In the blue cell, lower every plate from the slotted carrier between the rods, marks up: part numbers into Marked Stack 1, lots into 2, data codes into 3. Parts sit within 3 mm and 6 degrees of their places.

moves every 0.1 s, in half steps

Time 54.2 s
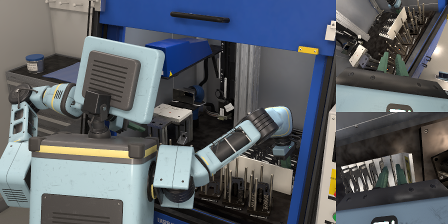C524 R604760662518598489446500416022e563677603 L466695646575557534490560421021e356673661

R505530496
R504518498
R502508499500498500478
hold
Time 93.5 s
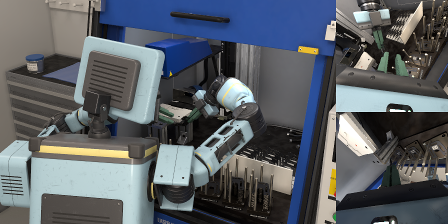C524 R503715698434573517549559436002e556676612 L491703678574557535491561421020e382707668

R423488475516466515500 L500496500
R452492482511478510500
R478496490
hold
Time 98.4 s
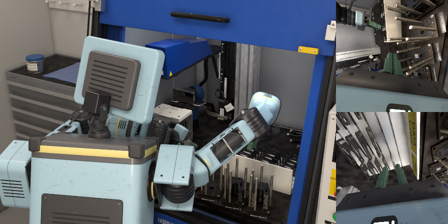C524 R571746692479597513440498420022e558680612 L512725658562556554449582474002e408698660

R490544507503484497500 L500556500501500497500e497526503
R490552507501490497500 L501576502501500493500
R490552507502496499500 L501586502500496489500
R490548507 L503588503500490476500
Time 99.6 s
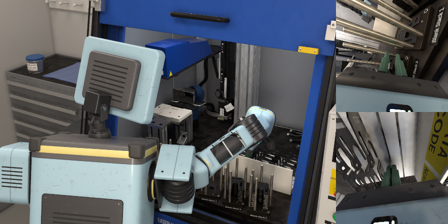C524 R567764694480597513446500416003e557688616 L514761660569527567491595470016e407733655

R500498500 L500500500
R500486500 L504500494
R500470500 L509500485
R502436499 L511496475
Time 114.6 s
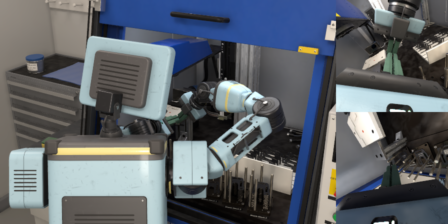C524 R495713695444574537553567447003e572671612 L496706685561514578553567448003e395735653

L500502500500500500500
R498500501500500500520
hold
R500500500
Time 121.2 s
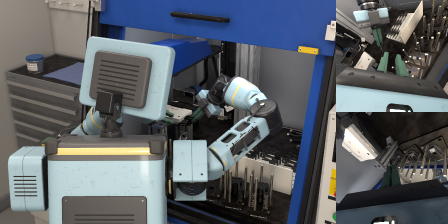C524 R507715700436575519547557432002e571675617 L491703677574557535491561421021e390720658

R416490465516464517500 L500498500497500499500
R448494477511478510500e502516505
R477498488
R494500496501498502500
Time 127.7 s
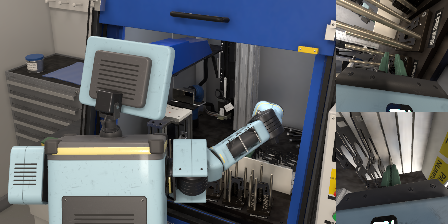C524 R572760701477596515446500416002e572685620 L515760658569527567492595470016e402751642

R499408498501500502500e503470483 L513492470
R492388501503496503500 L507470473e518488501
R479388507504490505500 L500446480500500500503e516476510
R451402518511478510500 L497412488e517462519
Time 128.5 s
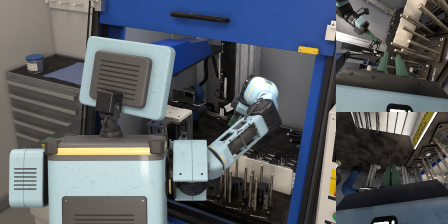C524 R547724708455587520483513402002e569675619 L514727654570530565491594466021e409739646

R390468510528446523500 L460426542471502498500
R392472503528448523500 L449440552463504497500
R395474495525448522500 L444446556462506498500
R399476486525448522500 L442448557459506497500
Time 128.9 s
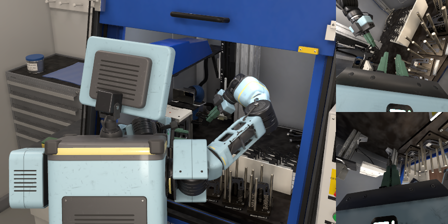C524 R524718707435575514518533407002e568677622 L503714665572545552491581442021e403734651

R402480478528446523500 L442450557459504497500
R405484470528446523500e497526517 L449454552462504498500
R411486463525448522500 L457458546466504498500
R420490459525450522500 L468470532477502497500
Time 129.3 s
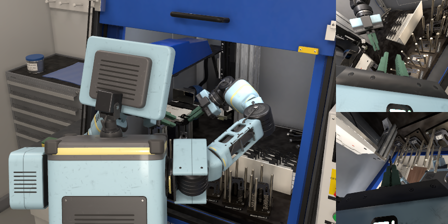C524 R504715700421562499544555429002e567682625 L493704676575556536491562422021e397729654

R429492460522452521500 L483486516488502499500
R450494468516464515500 L494494505
R471496480510478508500 L498498501498500501500
R487498491
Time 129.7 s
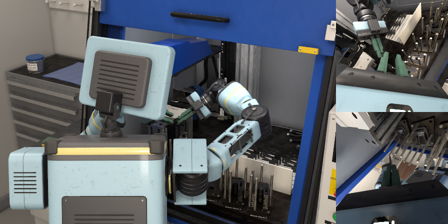C524 R495714694417555486553566447002e565685628 L491703677575557534490559420021e396727655

R497498497501498502500 L502500499
hold
hold
L504502505503490497500
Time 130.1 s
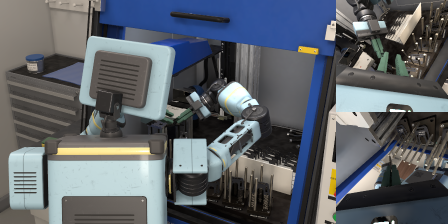C524 R495714694417554486553567447002e565685628 L491703677575557534491560420021e396727655

L509506509507480490500
L512510517512466483500
L515514524514452478500
R500500500 L515514524516444473500
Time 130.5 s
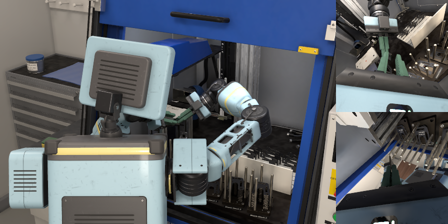C524 R495714694417554486553567447002e565685628 L494706681568543560522566428021e398732653

L512512523518444472500
L508510518517454475500
L504506514513466481479
L501504508507480490500
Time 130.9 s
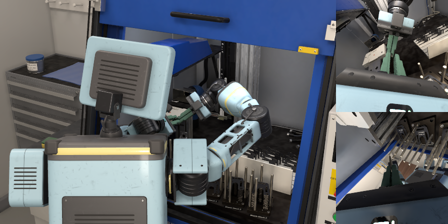C524 R495714694417555486553567447002e565685628 L496707685551525582552566447005e405739648

hold
hold
R498500501500502500520
L500502500
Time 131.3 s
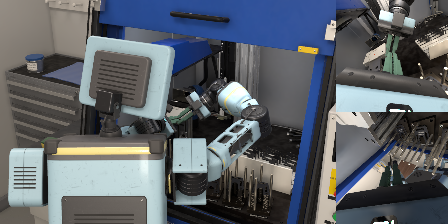C524 R495714694417555486553567447016e565685628 L496708685550525583553567448002e406739648

R500500500
hold
R503498501
R512492503
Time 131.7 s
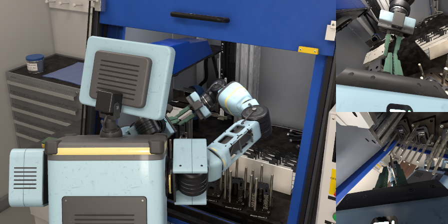C524 R495713695417555487552567447022e565685628 L496708685550525583553566447002e406739648

R527486506499502498500
R550490515497510493500 L496502500502502505500
R570500528492520486500 L491504500505504511500
R583520537488532477500 L480510500508508523500
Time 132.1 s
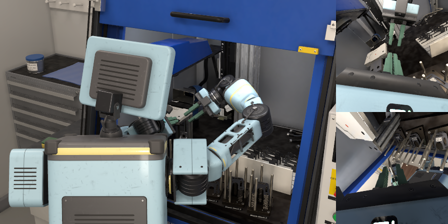C524 R507713699420560493551560439022e566683627 L494708685551526582548571448002e404738648

R588536544484540470500 L470516501511512534500e460476523
R593544541483546466500 L463518501513514543500
R597544535482548464500 L461520500514514546500
R605544528482546464500 L461520500514516546500
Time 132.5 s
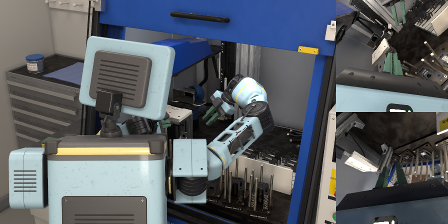C524 R528722707438578508539539416022e566680626 L486713685549534580517586453002e395733653

R610542521483546466500e500492496 L459520501514516546500
R613540513483546466500e502496495 L459520501514516546500
R616536505484548464500e503494497 L459520501514516546500
R618532495484546464500 L459520501514514546500
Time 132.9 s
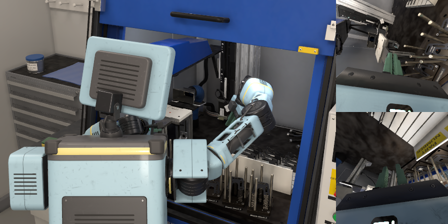C524 R552730710464592513514520403022e566679625 L477717685546542578481591462002e385727657

R619530486482546464500 L459520501514514546500
R617526478482546464500 L463520501513514543500
R617524472482546464500 L470522501510512537500
R615520464483546466500 L480522500506508524500
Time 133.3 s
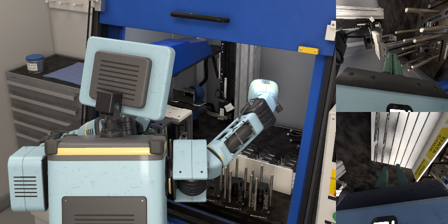C524 R578736704492599508484506402022e565677625 L470722685540548578452583473002e377721658

R614518455483546466500 L490516502505504511500
R610514446482546464500 L496510502
R603512441482546464500 L500504500501500502500
R591514439483544466500
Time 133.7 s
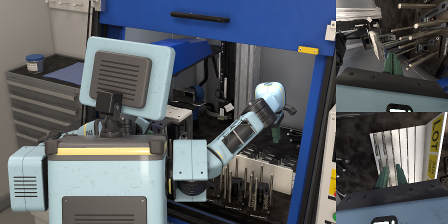C524 R601739693518598493452502412022e566677624 L469724685539548578449582475002e376721658

R579518442484540470500
R555524457488528479500
R531524475492516488500
R513516490
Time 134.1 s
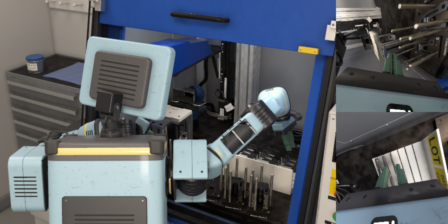C524 R612744685528594481437504422022e566679625 L469724685539548578449582475002e376721658

R504506498499502498500
hold
R498500501
hold
hold
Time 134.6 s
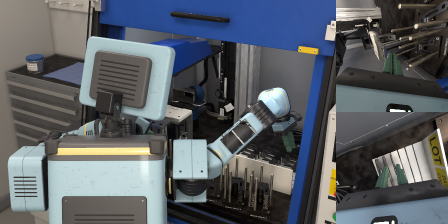C524 R612744685529594481437504423022e566679625 L469724685539548578449582475002e376720658

R502508499500494500500 L498510501
R505518496498490501500 L498526501
R510532493496486502500 L498550501
R514542492495484502500 L500568500499500498500
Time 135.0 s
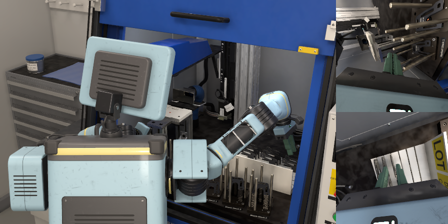C524 R613749684529594482443502418022e567680624 L469731686539548578449582475002e375724657

R516550491496488502500 L502582504500496489500
R516550491498494501500 L502588505501490478500e484568474
R516548491e512530497 L502590505503484463500e485582463
R514544492 L505582506504482454500
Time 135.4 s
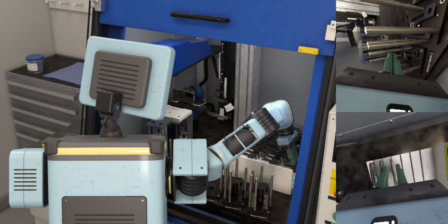C524 R616760682529594482447500415022e569686624 L469750687541539582469591472002e371738652

R512536492 L505570506501482458500
R507524497 L502552505501486469500
R504512498 L502530504501490482500
R502504499500500500478 L501516502500496491514
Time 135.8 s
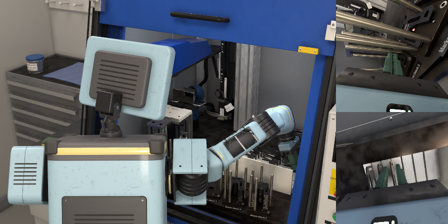C524 R618764681529594482447500415022e570690625 L470760688540531586491595471002e371752644

hold
L500502500
hold
L502500499
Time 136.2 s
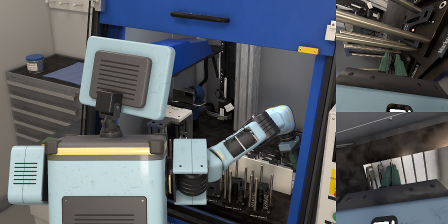C524 R618764681529594482447500415003e570690625 L470760688541530586491595471016e371753643

R500488500 L504500494
R500470500 L507500486
R499436498 L511498475
R497408499501500502500 L513494470
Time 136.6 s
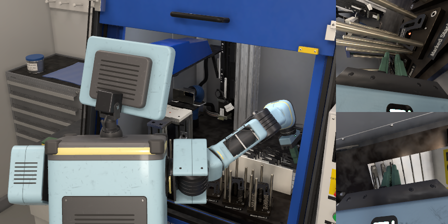C524 R618755681530594482447500415003e570686623 L472760684541530586491595471016e373754643

R490392507503496503500 L507476473
R480392518504490505500 L502452479500500500503e513482514
R454410540510478508500 L497418488e516466526
R428434559517464514500 L498392495498500501504e521454532
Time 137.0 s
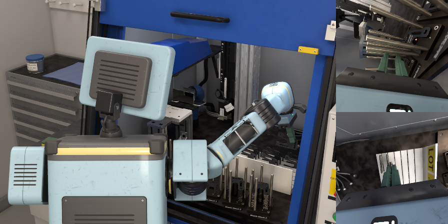C524 R611734687526596491458503409003e568676621 L472747680541530586491595471021e376751645

R408454568521456517500 L501382497497500499500e526448534
R392464568524454520500 L506384499495502498500
R380474560524452520500 L515404500484508494500
R372476551524452520500 L530422498474516490500
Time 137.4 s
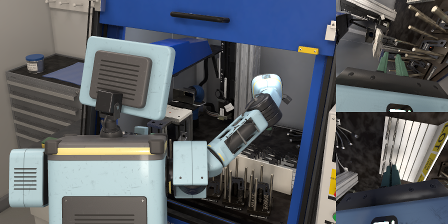C524 R587726701512598515490516402003e568670617 L475724680546536581493592463021e382740652

R368480542522454521500 L538440496463520486500
R365482532522456521500e512500483 L540448497460522485500
R365482521522458519500e514504483 L542450496460524483500
R365484512522458519500 L543452494458524484500
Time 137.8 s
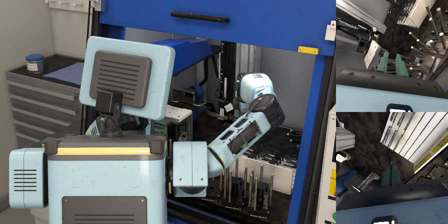C524 R558722707491595531518532407003e570668613 L484713679562552559494578438021e390734654

R362484505520458520500 L542452492460524483500
R362484496519460518500 L536454493463522486500
R363484487519462518500 L526466495473516488500
R366484479519462518500 L516478497483510492500
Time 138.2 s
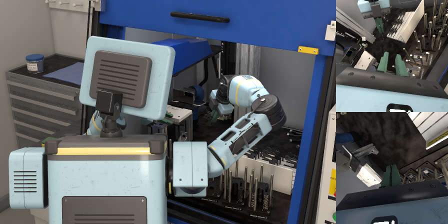C524 R528718705470587539539548422003e571668611 L491704678574557536491561422021e397730654

R368484470519462518500 L508490499
R372484463518462516500e506512499
R382486461517466514500e506516504 L500502500500500500500
R397490461515470513500e502510505
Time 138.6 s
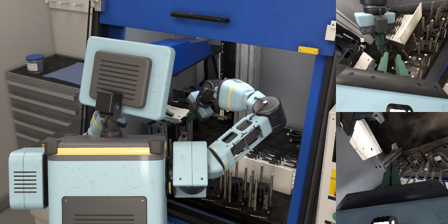C524 R502715697451578539551562441003e572670611 L491703678575557534490560421021e398729654

R430492470509478511500
R461498482505488506500
R486500493 L500500500
hold
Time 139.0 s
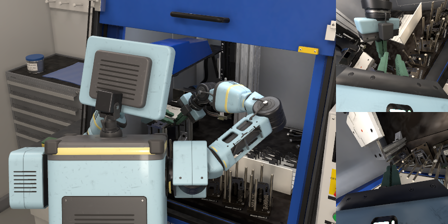C524 R495714694445574538553566448003e572670611 L491704678575557534490560421021e398729654

hold
L503502503504492494500
L507506506507482486500
L510512513513468475500
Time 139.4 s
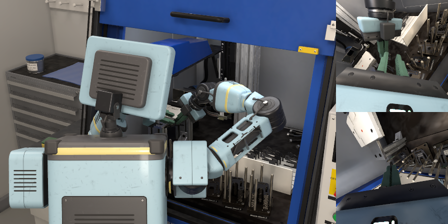C524 R495714694445574538553566448003e572670611 L492704679575550543502563422021e398731653

R500500500 L513514518519456465500
L513512520521454460500
L511510519521456460500
L507508516518464468500
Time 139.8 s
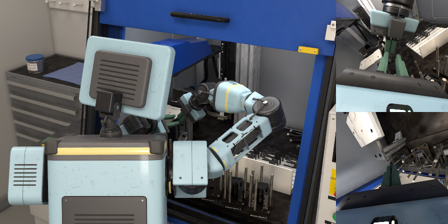C524 R495714694445574538553566447003e572670611 L495707683566521572544567440021e400746646

L503504512514474478479
L501502506508486490500
hold
hold
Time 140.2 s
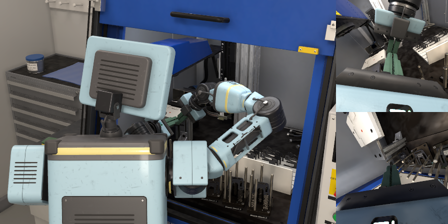C524 R495714694445574538554566448003e572670611 L495707684561512578554566448002e403750642

R498498501498500501520
hold
R500500500
hold
R502500499
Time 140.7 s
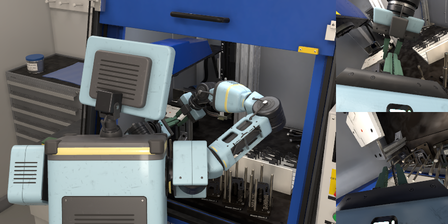C524 R494714694445574537553566447023e572670612 L495708684561513578553566448002e403750642

R508490494
R523480492500502500500
R548476498496510500500 L501500497502502504500
R574482513490520498500 L500504496502504510500
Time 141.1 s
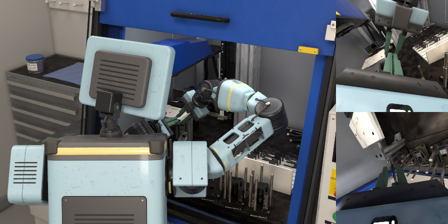C524 R500711693446575538552565445023e574670608 L495708684561513578552567448002e403750642

R599498534482530495500 L498510490508508523500
R614514549478538495500 L496516486511512534500
R621526551475544494500 L495520485513514543500
R625530544474546492500 L496520482513514544500
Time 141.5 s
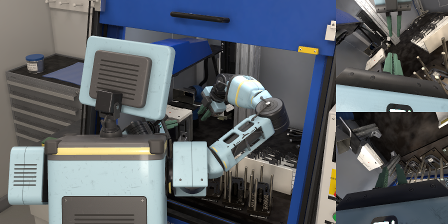C524 R523713702459583539536554424023e573670608 L495711681563522574531581450002e399745646

R627532535474548492500e490502518 L495520480514516546500
R630534525474550492500 L494520481514516546500
R630538516474550492500 L494520481514516546500
R629538508474550492500 L492520482514516546500
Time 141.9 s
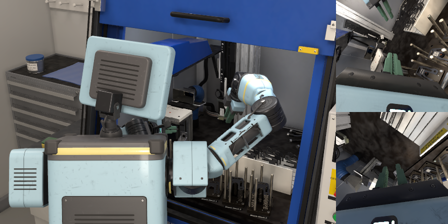C524 R551720708476591533508536407023e571670612 L493715677562536570496590458002e395736652

R625540496472552491500 L492520482514516546500
R621544487472554491500 L492520482514516546500
R616546474471556489500 L493522484513514543500
R607548465469554490500 L493522485510512537500
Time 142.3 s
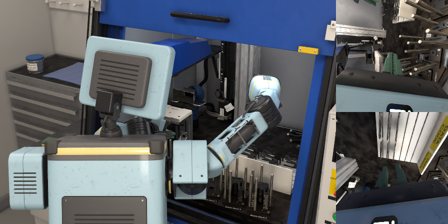C524 R577729706493598519472516405023e568672619 L491720673555548568461587470002e395727655

R595550457472552491500 L496520491507508525500
R580554453474550492500 L498518495504506514500
R558550459480538494500 L499512498502502505500
R535544471487526495500 L500504500501500502500
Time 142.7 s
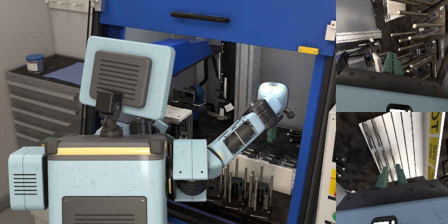C524 R594740696501600501441502419023e567678623 L491724672552553567449582475002e395725656

R516528486492512497500
R505514496
R500504500499500498500
hold
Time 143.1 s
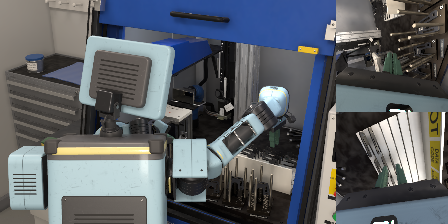C524 R596744695502600498437500423023e567680624 L491724672552553567449582474002e395725656

hold
hold
R500508500500494500500 L499506498
R501520502500488500500 L499516498
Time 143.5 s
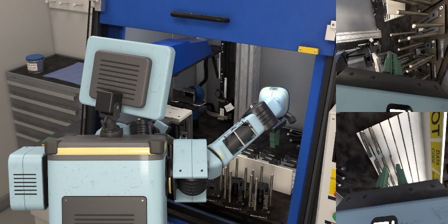C524 R596745694503600498439500421023e567680624 L491724672552553567449582475002e395725656

R501534502501486502500 L499536498
R501546502501486502500 L500556500
R502554499500490500500 L501572502502498495500
R502554499 L503582503502494486500
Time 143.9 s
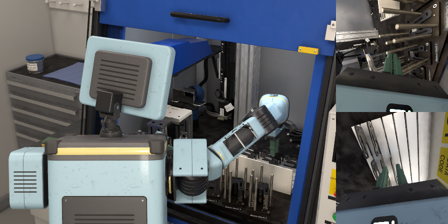C524 R597755695502600498446500416023e568684625 L491737672552551568451584475002e392732654

R502550499500498500500 L504586505502488471500
R502544499 L503584507502482460500e473586460
R502532499 L503576507502482455500
R500520500 L503564507502484460500
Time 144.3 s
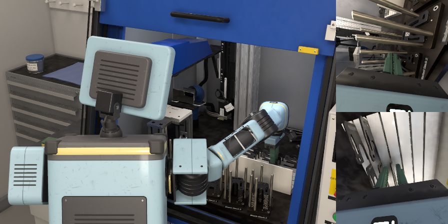C524 R597764695502600498446500416023e568688626 L492755673556535575481594471002e387750646

R500510500 L503544503501488473500
R500504500500500500478 L504526500501494487514
R502500499 L504510500500498496500
hold
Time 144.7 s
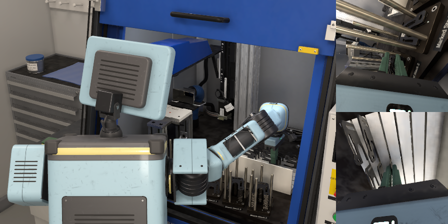C524 R597765694502600498446500416003e568689626 L492760673556529578491595471016e386757640

hold
R500498500
R500486500 L501500493
R500468500e503488492 L507500486
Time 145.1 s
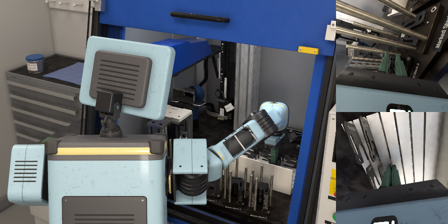C524 R597763695502600498446500416002e568688626 L493760673556529578491595471016e386757640

R500436500e503476488 L513498475
R498408501 L513492470
R491390504503496501500 L507472473
R479390512504490505500 L500446480499500498503e517482512
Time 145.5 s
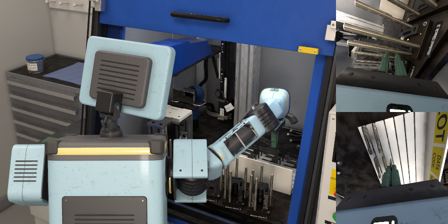C524 R596742695502600500448501414002e568681624 L495755667556529578491595471018e390758639

R451408528511476510500 L497414488
R423430543517464514500 L498392495
R400446550523454518500 L498382501496500500500
R385458547527448521500 L498388505491502500500
